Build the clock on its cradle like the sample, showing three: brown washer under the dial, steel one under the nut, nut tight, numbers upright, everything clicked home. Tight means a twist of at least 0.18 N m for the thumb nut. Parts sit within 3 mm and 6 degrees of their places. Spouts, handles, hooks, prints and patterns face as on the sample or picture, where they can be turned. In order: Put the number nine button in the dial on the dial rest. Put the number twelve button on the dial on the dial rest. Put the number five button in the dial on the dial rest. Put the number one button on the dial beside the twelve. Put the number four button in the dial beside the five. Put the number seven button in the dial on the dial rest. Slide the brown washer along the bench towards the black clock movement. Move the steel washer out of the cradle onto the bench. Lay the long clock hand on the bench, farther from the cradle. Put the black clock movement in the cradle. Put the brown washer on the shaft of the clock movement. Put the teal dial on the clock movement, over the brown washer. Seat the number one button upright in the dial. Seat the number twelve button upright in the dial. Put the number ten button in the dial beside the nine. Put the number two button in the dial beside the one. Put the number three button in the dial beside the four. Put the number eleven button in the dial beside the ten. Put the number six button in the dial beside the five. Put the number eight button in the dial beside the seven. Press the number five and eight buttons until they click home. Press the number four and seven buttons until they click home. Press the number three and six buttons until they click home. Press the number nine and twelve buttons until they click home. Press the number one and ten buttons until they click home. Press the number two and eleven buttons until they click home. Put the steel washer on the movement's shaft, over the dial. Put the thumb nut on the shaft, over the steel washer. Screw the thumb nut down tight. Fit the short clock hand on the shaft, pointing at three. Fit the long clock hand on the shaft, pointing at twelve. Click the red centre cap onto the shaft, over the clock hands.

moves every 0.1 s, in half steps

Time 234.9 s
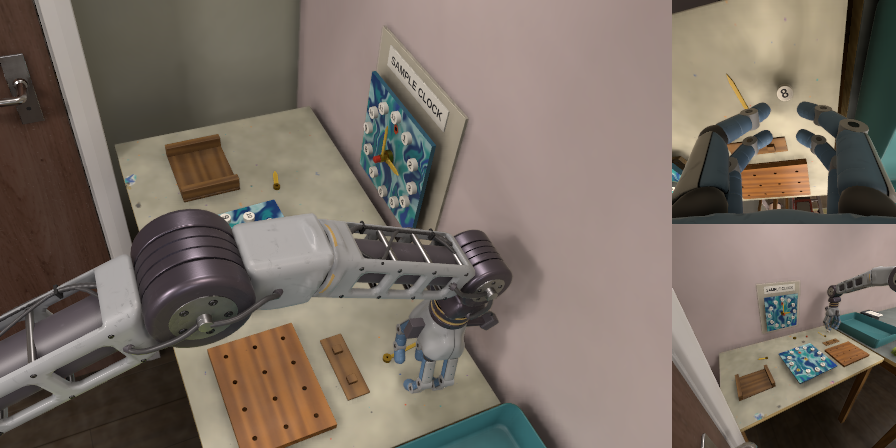C546 R554716378486599497526500403029t518478646i518523646m482522647r482478647e478624349

R511514499
hold
hold
hold
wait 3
R500512500
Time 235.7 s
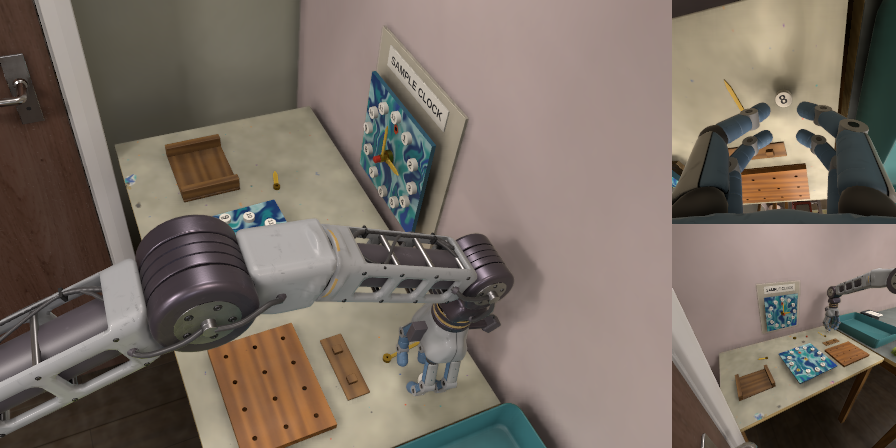C546 R555718378487599497526500403029t518478646i518523646m482522647r482478647e479626349

R500526500
R500534500
R500530500
R500518500
hold
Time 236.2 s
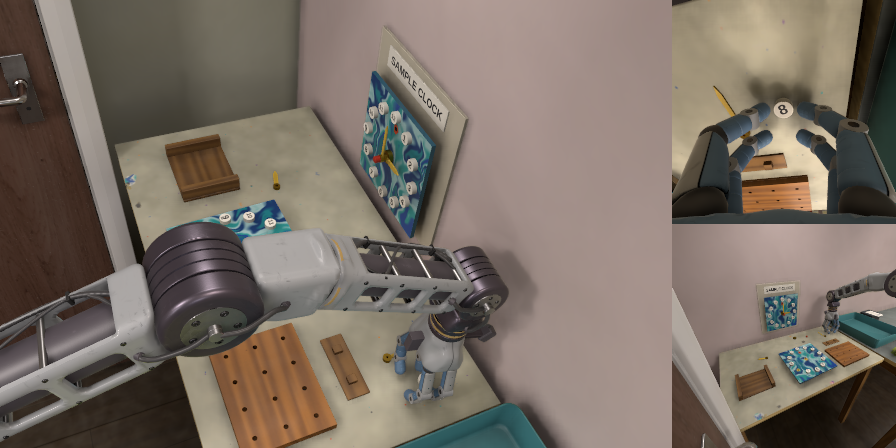C546 R555724378487599497526500403029t518478646i518523646m482522647r482478647e480629349

hold
Rt500501500i500499500m500498500r500502500
Rt500505500i500496500m500495500r500505500
R500502500
Rt500505500i500496500m500495500r500505500
Rt500504500i500496500m500496500r500504500
Ri500496500
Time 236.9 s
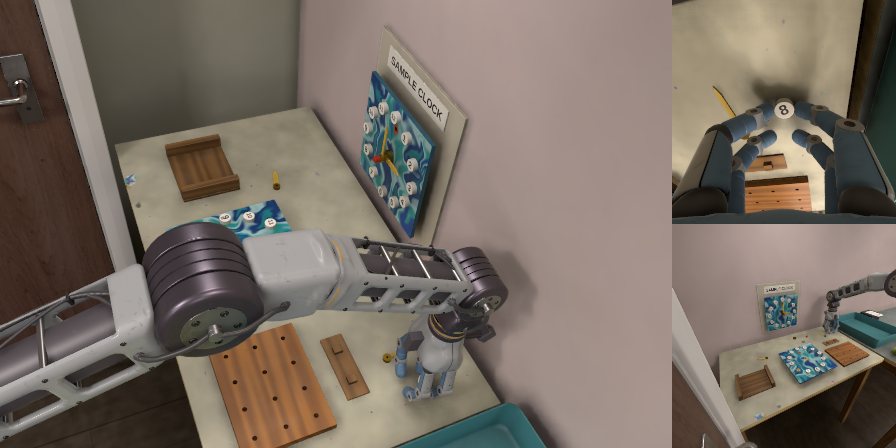C546 R555724378487599497526500403020t518483647i518519646m482516647r482484647e480629349

Rt500503498i500495498m500495498r500505498
Rt500507497i500489496m500490496r500510496
Rt500511495i500484493m500485493r500514493
Ri500485494m500489495r500511495
Rt500512496i500484494m500493497r500507497
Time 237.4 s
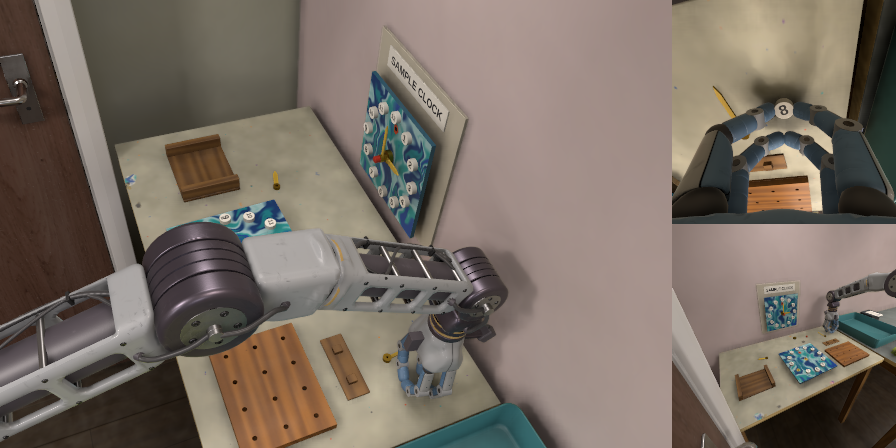C546 R555724378487599497526500403017t518484646i518517646m482506642r482494642e480629349

hold
hold
hold
R502486501
R498470499500502500500
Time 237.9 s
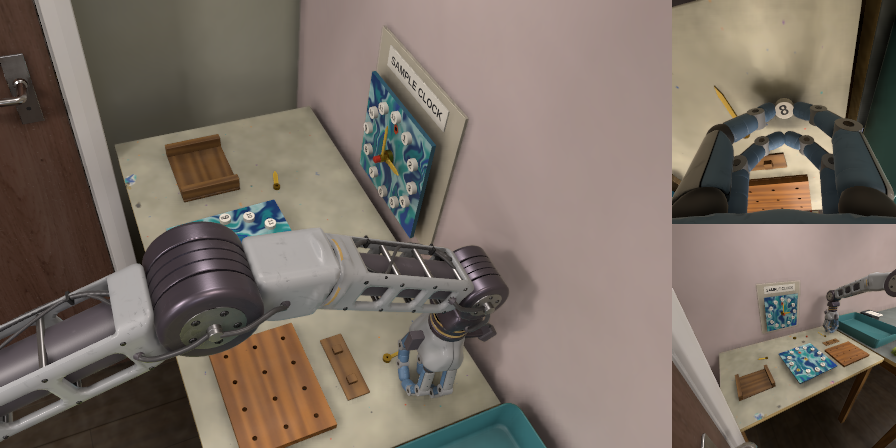C546 R555723378487599497526500403016t518485646i518517646m482506643r482494642e480629349

R487446500
R468432502500504500500
R431438513500504500500
R397460526500504500500
R381482550499504502500
